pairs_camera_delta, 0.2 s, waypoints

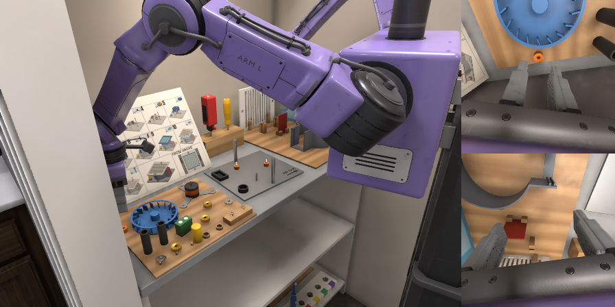R 224 -192 1170, 4 90 44, -55 39 -74, 94. L -271 124 761, 2 91 42, 38 38 -84, 30. Base. Camera 522, -5 -90 -44

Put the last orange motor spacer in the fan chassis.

R: position x=+0 y=+0 z=+0 | L: position x=-4 y=+20 z=+5 rotation rx=-0.2 ry=-6.3 rz=-2.2 | base forward=+0 left=+0 turn_left=+0.0
